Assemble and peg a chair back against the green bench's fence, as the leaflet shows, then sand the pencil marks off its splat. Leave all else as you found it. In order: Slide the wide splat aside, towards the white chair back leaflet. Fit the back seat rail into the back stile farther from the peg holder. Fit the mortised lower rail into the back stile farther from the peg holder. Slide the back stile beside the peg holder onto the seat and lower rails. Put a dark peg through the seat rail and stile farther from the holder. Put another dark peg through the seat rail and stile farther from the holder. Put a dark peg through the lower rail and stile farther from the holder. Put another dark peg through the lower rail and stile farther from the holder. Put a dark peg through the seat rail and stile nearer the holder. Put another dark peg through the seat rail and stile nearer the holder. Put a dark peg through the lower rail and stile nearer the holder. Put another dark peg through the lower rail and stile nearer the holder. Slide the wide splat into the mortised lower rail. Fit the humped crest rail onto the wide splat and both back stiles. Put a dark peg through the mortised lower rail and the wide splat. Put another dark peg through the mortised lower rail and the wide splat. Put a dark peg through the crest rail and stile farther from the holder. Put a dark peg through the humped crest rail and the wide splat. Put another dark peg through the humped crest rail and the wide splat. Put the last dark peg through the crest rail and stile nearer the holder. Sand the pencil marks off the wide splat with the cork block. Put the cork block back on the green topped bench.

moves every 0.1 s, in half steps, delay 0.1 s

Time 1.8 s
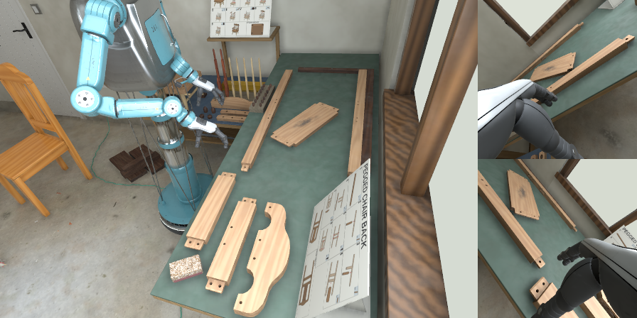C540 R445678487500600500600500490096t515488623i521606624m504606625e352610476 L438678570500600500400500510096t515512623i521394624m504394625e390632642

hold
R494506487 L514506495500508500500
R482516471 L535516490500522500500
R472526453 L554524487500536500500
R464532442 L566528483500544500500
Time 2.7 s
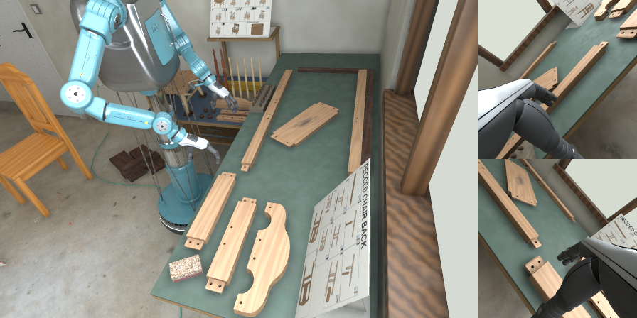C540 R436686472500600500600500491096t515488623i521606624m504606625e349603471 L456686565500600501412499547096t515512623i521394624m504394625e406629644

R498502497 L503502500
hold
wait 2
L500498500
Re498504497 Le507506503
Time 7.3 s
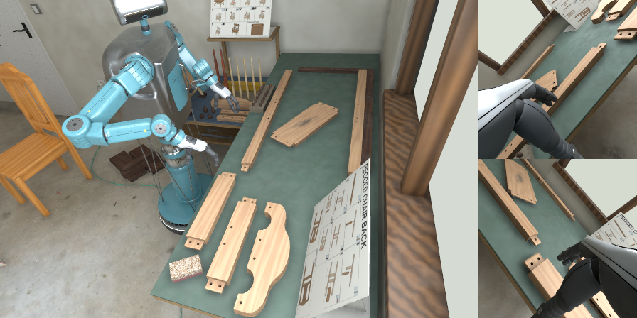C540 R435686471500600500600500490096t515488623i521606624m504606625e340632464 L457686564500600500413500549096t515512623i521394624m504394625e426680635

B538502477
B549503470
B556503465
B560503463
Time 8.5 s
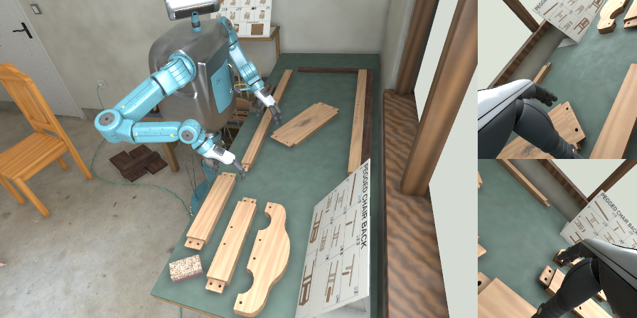C540 R462687450500600500594500466096t515488623i521606624m504606625e367632467 L506687536500600500427500569096t515512623i521394624m504394625e492680612

hold
hold
hold
hold
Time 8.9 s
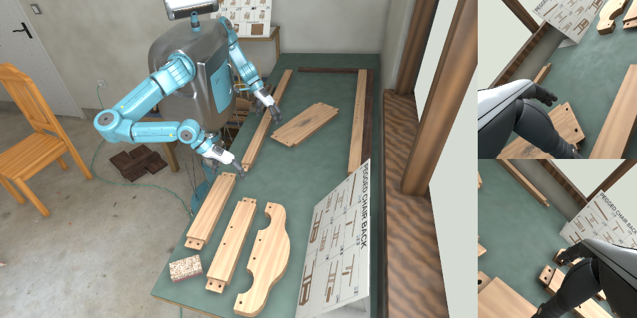C540 R461686451500600500594500466096t515488623i521606624m504606625e367632467 L505686536500600500427500569096t515512623i521394624m504394625e492680612

hold
L511506509502516499500
L521512520504534495500
L526516530504552492500e560482572
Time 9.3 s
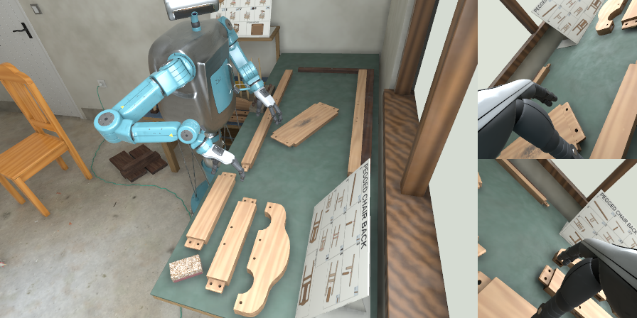C540 R461687450500600500594500466096t515488623i521606624m504606625e367632467 L506687536501600500430500572096t515512623i521394624m504394625e493680614

L523520540506562491500e566472588
L518524546506568491500e552472595
L509526552503572490500
L505526555502574489500
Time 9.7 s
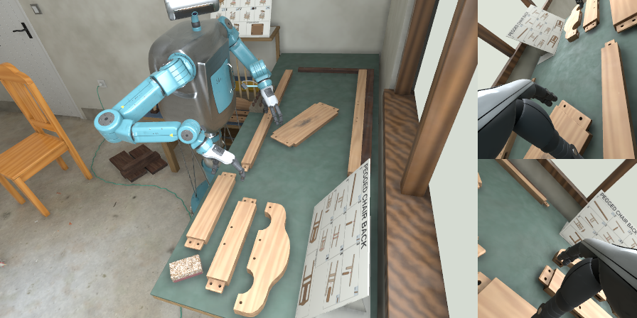C540 R462686451500600500594500466096t515488623i521606624m504606625e367631467 L511691544508600503466500594096t515512623i521394624m504394625e505675630

L504524558502572489500
L505524560500568490500
L507524556499562491500
L507530541498546494500
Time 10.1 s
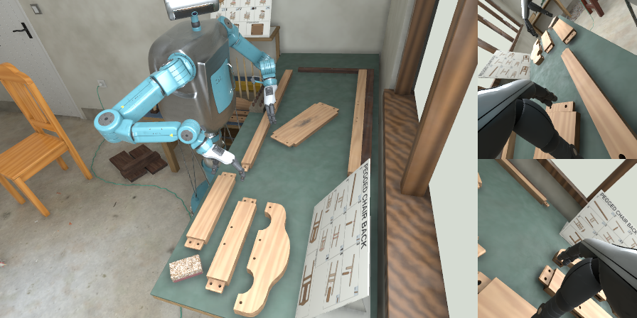C540 R462687451500600500594500466096t515488623i521606624m504606625e367631467 L513696556517598497518500598096t515512623i521394624m504394625e510668649

L506536525498526497500
L502526510499512498500
hold
hold
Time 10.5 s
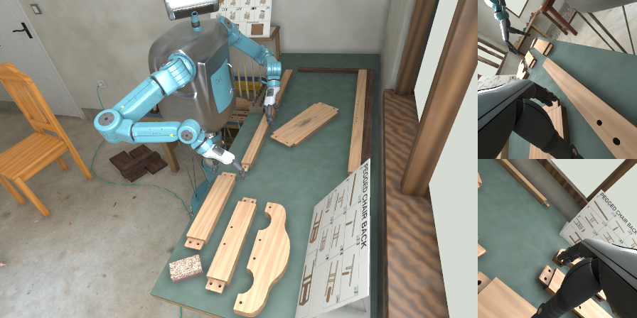C540 R462687451500600500594500466096t515488623i521606624m504606625e367631467 L514702562519598491541500591096t515512623i521394624m504394625e510665657

L500500500
L500504500
L500522500
L499542498501500502500
L499548498
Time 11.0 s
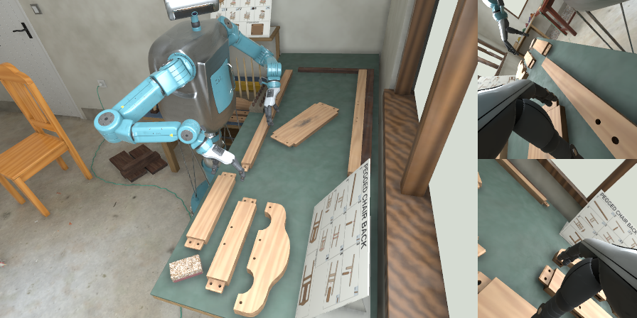C540 R462687451500600500594500466096t515488623i521606624m504606625e367631467 L514704562519598491541500591096t515512623i521394624m504394625e510665657

L500542500
L504532499
L509524499
L517514493
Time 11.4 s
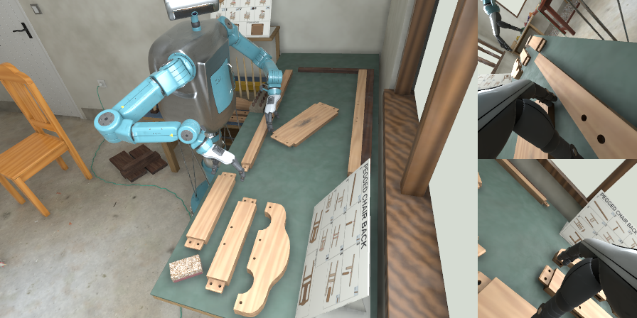C540 R462686451500600500594500466096t515488623i521606624m504606625e367631467 L514713562518598492541500591096t515512623i521394624m504394625e507668657

L525504490
L535500488
L544500486
L547500484m498499500
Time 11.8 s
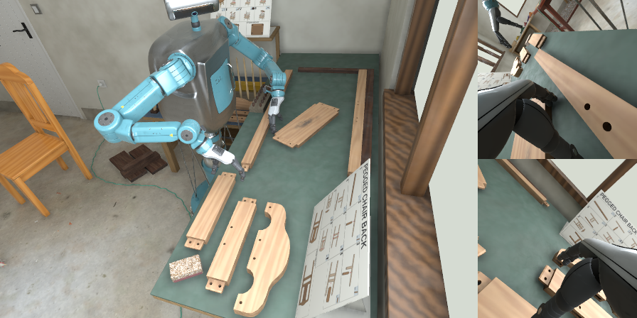C540 R462687451500600500594500466096t515488623i521606624m504606625e367631467 L519715560518598492541500591096t515512623i521394624m505394625e509667655

L549500483
L549500483
L547500484m497500500
L547500484
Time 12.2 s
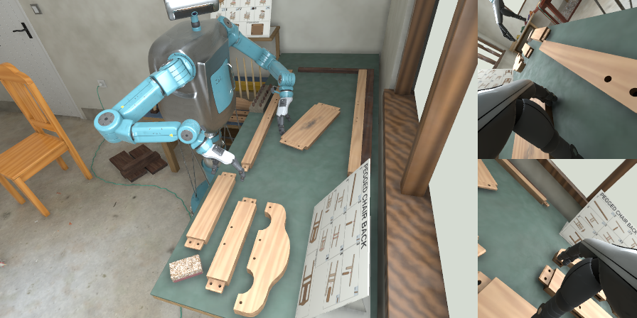C540 R462686451500600500594500466096t515488623i521606624m504606625e367631467 L529715557518598492541500591096t515512623i521394624m505393625e513666650

L549498483m497501500
L547500484
L547500484
L547500484m498501500
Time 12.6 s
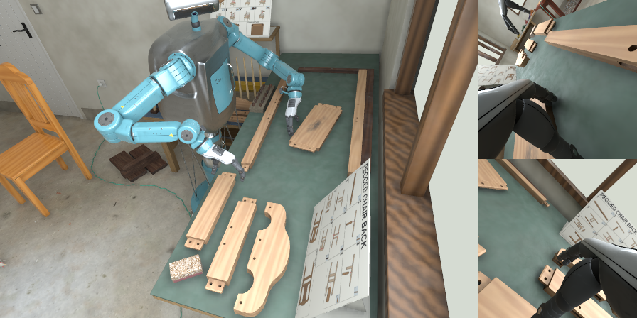C540 R462686451500600500594500466096t515488623i521606624m504606625e367631467 L539715553518598492541500591096t515512623i521394624m504393625e516664643

L547500484
L546500485m498502500
L540500487
L532500490
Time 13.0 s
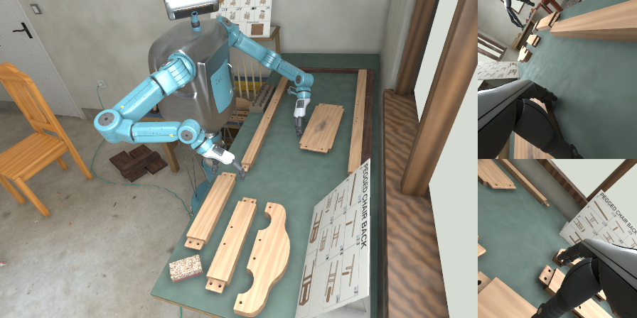C540 R462687451500600500594500466096t515488623i521606624m504606625e367631467 L548715550518598492541500591096t515512623i521394624m504393625e519662637

L521502492
L512500496m499502501
L504500499
hold
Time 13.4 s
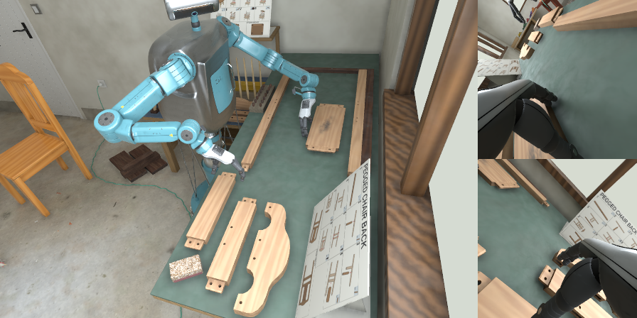C540 R462687451500600500594500466096t515488623i521606624m504606625e367631467 L553715548518598491541500591096t515512623i521394624m503393625e520661633

hold
L497472502
L495442503500496500500t500498501i500502501m500504500
L505426514500488503500t500492501i500508501m501508499
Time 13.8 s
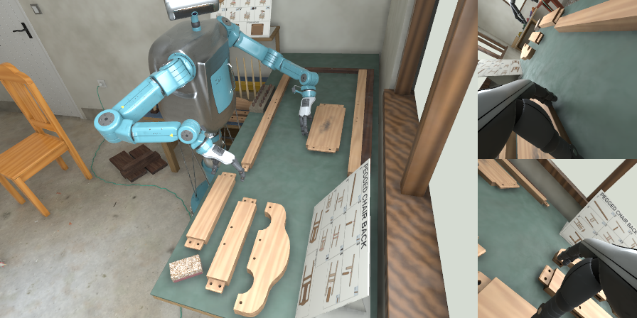C540 R462687450500600500594500466096t515488623i521606624m504606625e367631467 L553711548519598492541500591096t515512623i521394624m503395626e520660633

L518430526497476507500m501500500
L538454544494458512500t500487503i500508502m501504500
L552484561494442516500t500499501i500501500m500503500
L561500570493434517500t500499500i500503500
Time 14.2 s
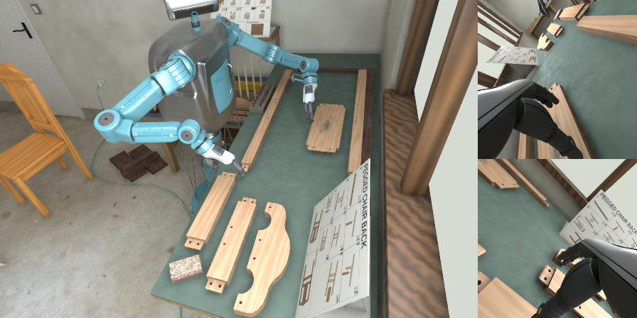C540 R462687450500600500594500466096t515488623i521606624m504606625e367631467 L558699556515599493518504598086t515502625i521403626m504399626e522657641

L562500571491434516500i500501499m500505500
L561500570491434516500i500502499m500504500
L561500570493434517500t500498499
L560500572493432517500t500488501i500508501m500505500
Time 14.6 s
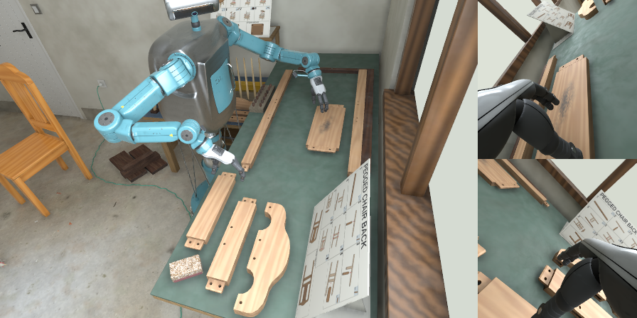C540 R462687451500600500594500466096t515488623i521606624m504606625e367631467 L571699570505600492469509595083t515503625i521406625m504405625e519658652

L560500572493432517500t501473500i500517501m500510500
L559500571493434517500t500501500i500499500m500499500
L561498570491434516500m500497500
L558500569493436515500t499515499m500494500
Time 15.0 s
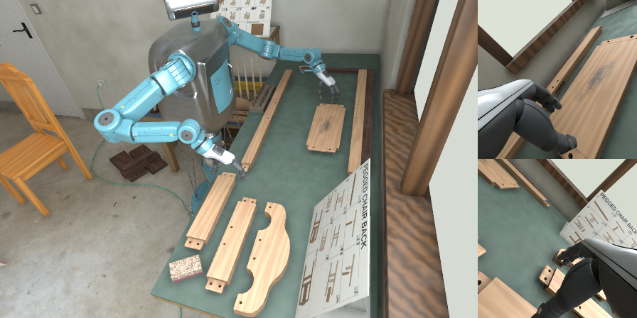C540 R462687451500600500594500466096t515488623i521606624m504606625e367631467 L584699585497599487427507568063t516489626i521414626m504410625e517658658

L553502565495440513500
L542514549496452512500
L528526534497468507500
L514520517500484503500
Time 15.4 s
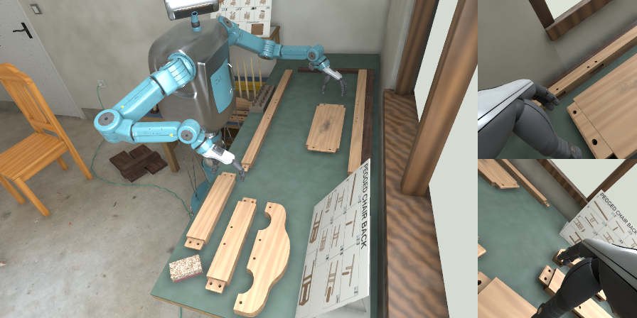C540 R462686451500600500594500466096t515488623i521606624m504606625e367631467 L594700597493598481406500534079t515500625i521406625m504406625e516657659

hold
L500500500500500500500
L499500498
hold
L499504498
L498522497
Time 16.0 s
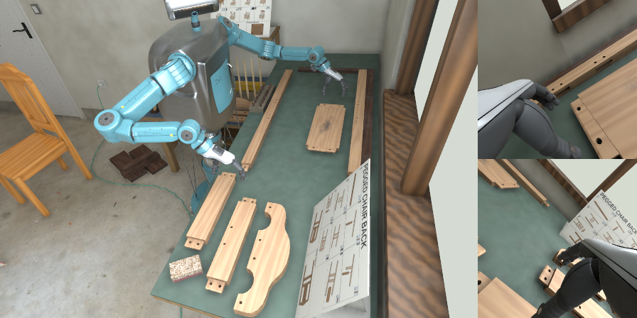C540 R462687451500600500594500466096t515488623i521606624m504606625e367631467 L595702599493598480405499530080t515500625i521406625m504406625e516658658

L495542493499500498500
L497548495
L498542497
L498532494
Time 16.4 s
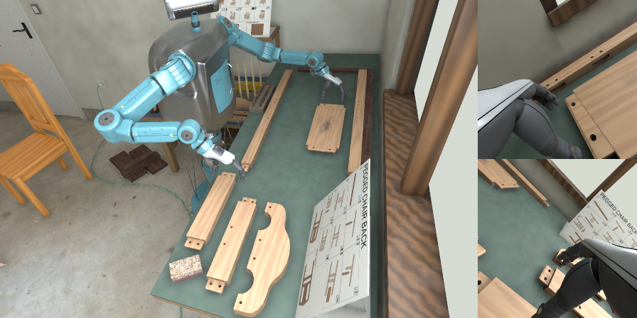C540 R462687451500600500594500466096t515488623i521606624m504606625e367631467 L594709598494598480405500530080t515500625i521406625m504406625e515661656

L496524491
L494514485
L491506477
L484502460
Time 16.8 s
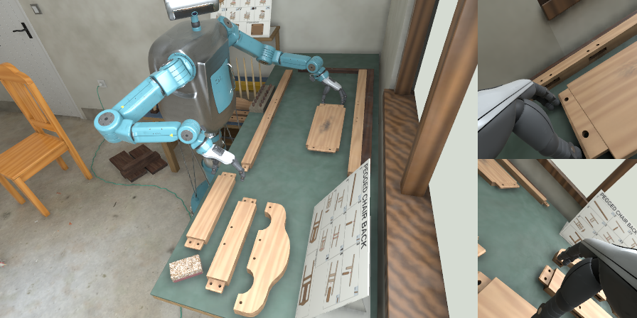C540 R462686451500600500594500466096t515488623i521606624m504606625e367631467 L594714596494598480405501530080t515500625i521406625m504406625e514662654

L479502442e503508476
L473502431e504508471
L472502425t501501500
L471502423t502501500
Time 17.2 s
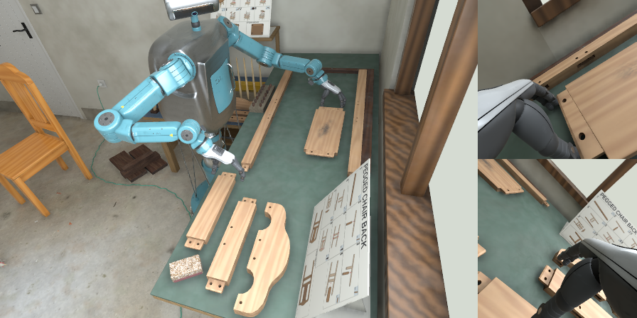C540 R462687451500600500594500466096t515488623i521606624m504606625e367631467 L590714586495598480404501530080t514500624i520406625m504405625e514664650

L472502422i501499500
L472502422
L472502422
L471502423t502500500i501500500
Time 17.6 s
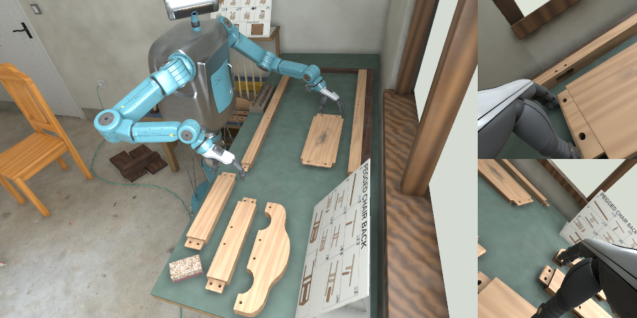C540 R462686451500600500594500466096t515488623i521606624m504606625e367631467 L585714570495598480404501530080t514501624i521406625m504405625e514667641

L471502423m501501500
L471502423
L472502425t503501499
L477502436t503501500
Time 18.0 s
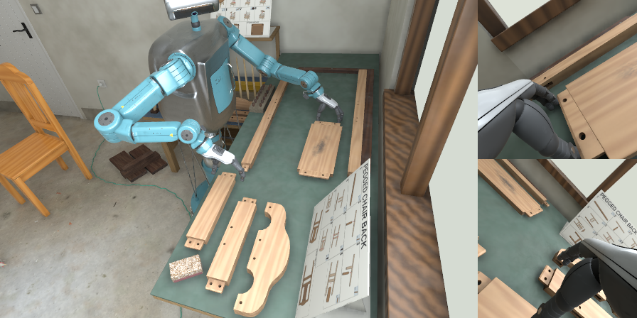C540 R462686451500600500594500466096t515488623i521606624m504606625e367631467 L579714555495598480404501530080t515500624i521406625m504406625e513668630

L482502449m500500501
L486502463
L489502474i501499500
Lt501500500
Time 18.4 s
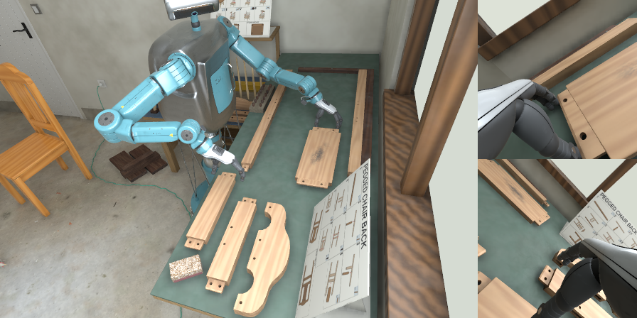C540 R462686451500600500594500466096t515488623i521606624m504606625e367631467 L575714544495598480405501530081t516501624i521406625m504406625e512668621

L498502494
L498502497
L498502497
R496502498498500501500t500502501i500498501m500497500 L499498498i499500500
R476512483491500504500t500505501i500495501m500495500e484520523 L500470503t500499500e513490508
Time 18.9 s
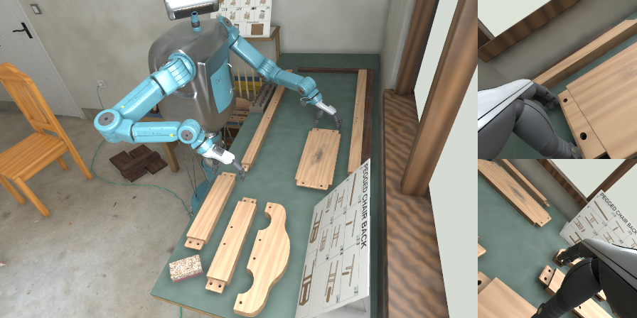C540 R462687451500600500594500466096t515488623i521606624m504606625e367631467 L574714543495598480404501530081t516501624i522405625m504406626e512668620

R454524466482500505500t500504501m500495500e473542548 L502436506m500501500e520484515
R433534454474500508500t500504501i500498501m500499500e466556570 L500404510e526478516
R426542450471500511500t500501500i500499500m500498500e469562581 L491394519501502502500m500500499
R440550459477500509500m500499500e484566575 L472416551504508499500t499500500
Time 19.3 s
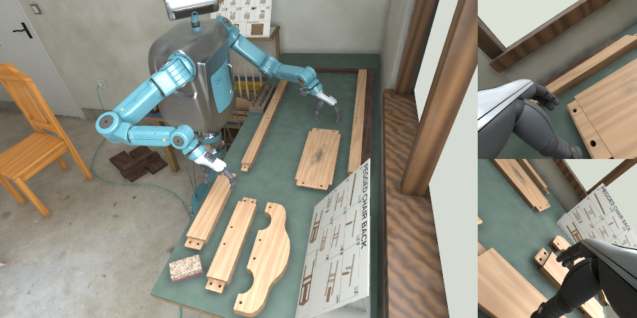C540 R450692442495599485594500466094t515493624i521601625m504602625e362639476 L574700544494598480405501530080t516500624i521405625m504406626e515666623

R463550475485500506500i500499500e500562559 L453452589506514498500m500499500
R482532488e504540534 L448476614507516500500
L453482621507516500500
L457484623507516500500
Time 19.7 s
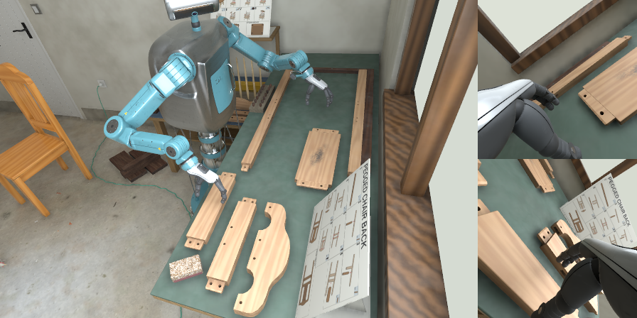C540 R443700437491597476594500466092t515493624i521600625m504601625e361650489 L565689563494599484408501539080t515500624i521405625m504405625e515666640

L459482624507516500500
L465482625506516498500
L468484625506516498500
L467484628506516498500
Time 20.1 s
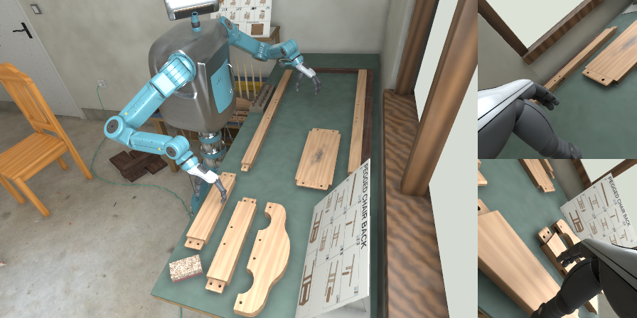C540 R443700437491597476594500466092t515493624i521600625m504601625e361651489 L557685589495599489413501549080t515500624i521405625m504405625e509662666

L467484623506514498500
L469486599506512498500
L474488574504510499500
R502502499 L477492565504508499500
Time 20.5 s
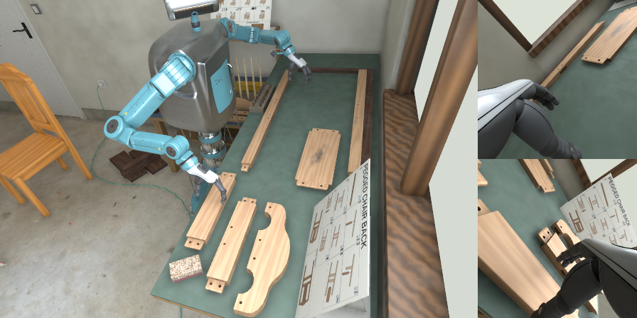C540 R443700437491597476594500466092t515493624i521600625m504601625e361651489 L551682612496600493418501557080t515500624i521405625m504405625e497645690

L479492561503508498500e480336551
L480492548503508498500e502298520
L479492537503506500500e508328494
L480492538503504500500
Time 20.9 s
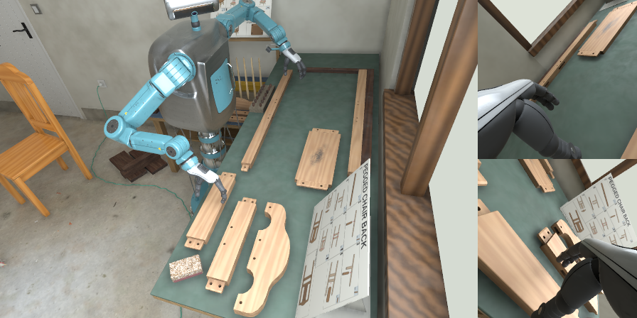C540 R443700437491597476594500466092t515493624i521600625m504601625e361650489 L546681624498600496421501562080t515500624i521405625m504405625e493613700

L480494541500504500500
L480494541502506499500
L475494544502506499500
R500500500 L458490561503508498500
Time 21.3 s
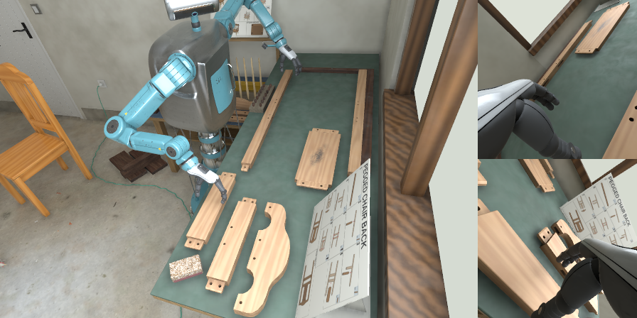C540 R443700437491597476594500466092t515493624i521600625m504601625e361651489 L542679632498600497424501565080t515500624i521405625m504405625e490592698

L443486576505510497500
L442488570503510498500
L454492549503508500500
L477496526
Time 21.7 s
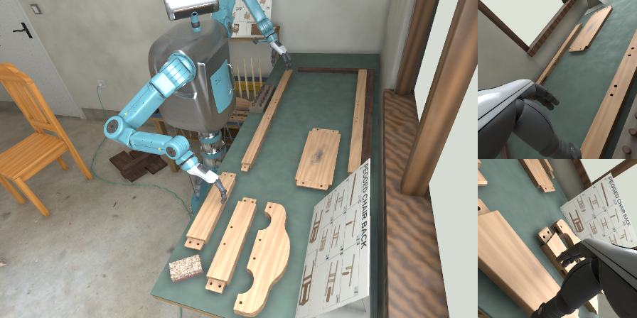C540 R443700437491597476594500466092t515493624i521600625m504601625e361651489 L531677647501600499428501569080t515500624i521405625m504405625e480575693

L491500509
hold
hold
hold
R500504500
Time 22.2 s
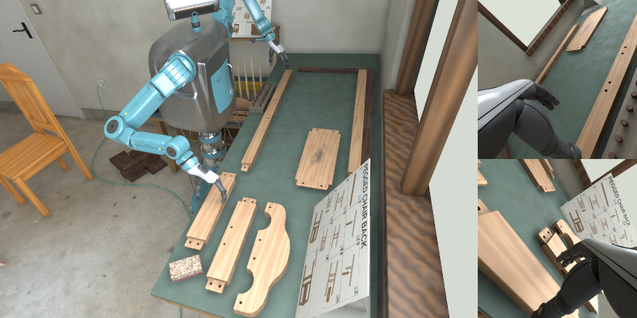C540 R443700437491597476594500466092t515493624i521600625m504601625e361651489 L529676649500600500429500570080t515500624i521405625m504405625e479571691

R500524500497498500500
R500544500
R500548497
R500540497
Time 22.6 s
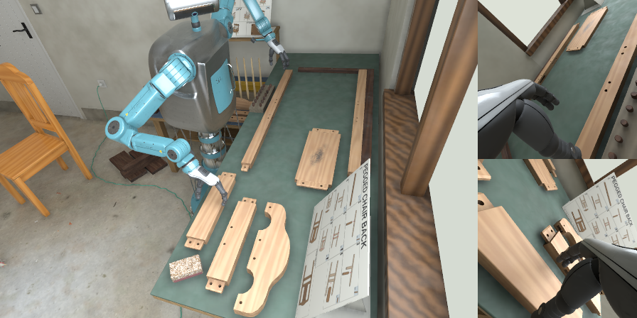C540 R443705437492596475594500467092t515493624i521600625m504601625e361652490 L529676649500600500429500570080t515500624i521405625m504405625e479571691

R500538500
R500534500
R500520500
R500508500
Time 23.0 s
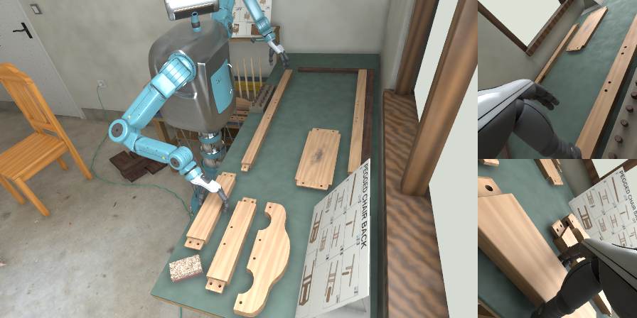C540 R443713437492596475594500467092t515493624i521600625m504601625e363656491 L529676649500600500429500570080t515500624i521405625m504405625e479571691

hold
Rt500504500i500497500m500497500
Rt500510500i500492500m500492500
Rt500513500i500489500m500488500
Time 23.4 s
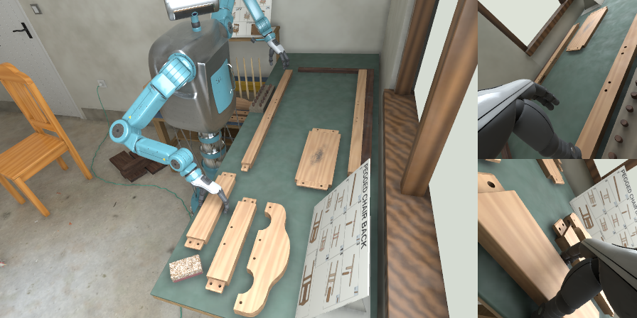C540 R443714437492596475594500467091t515494624i521600626m504600625e363656491 L529676649500600500429500570080t515500624i521405625m504405625e479571691

Rt500512500i500489500m500488500
Rt500504500i500489500m500488500
R500498500i500501500m500501500
Rt500519499i500491500m500496499
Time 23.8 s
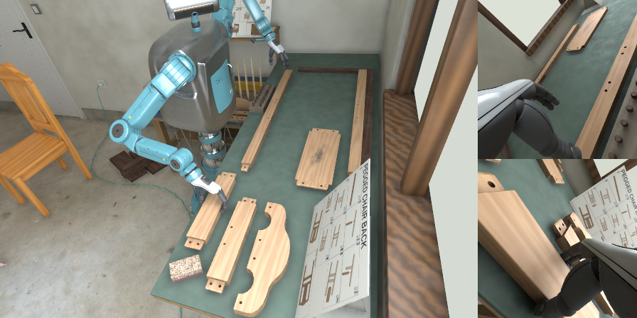C540 R443714437492596475594500467071t516502624i521588626m504588625e363656491 L529676649500600500429500570080t515500624i521405625m504405625e479571691

Rt501538496i499482499m500492499
Rt503548490i499472497m500485498
hold
Ri499470496m500483498
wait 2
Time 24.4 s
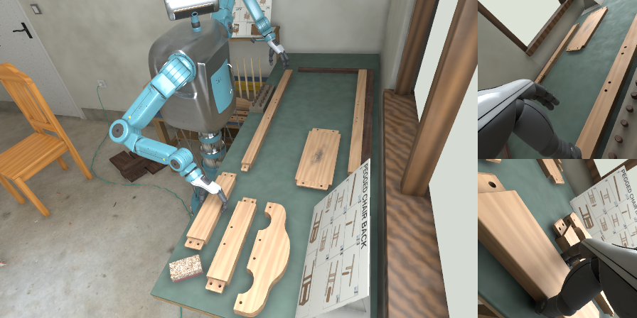C540 R443714437492596475594500467068t515506625i521589626m504590625e363656491 L529676649500600500429500570080t515500624i521405625m504405625e479571691

R502490499
R500480500
R501462502
R505448504500498500500
R520436515500494500500
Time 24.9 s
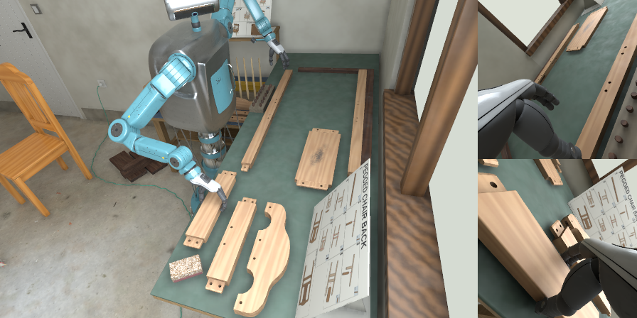C540 R443711437492596475594500467068t516506625i520589626m504589625e362654491 L529676649500600500429500570080t515500624i521405625m504405625e479571691

R538436530500488500500
R562458547500480500500
R580484559500476500500
R589496565500474500500
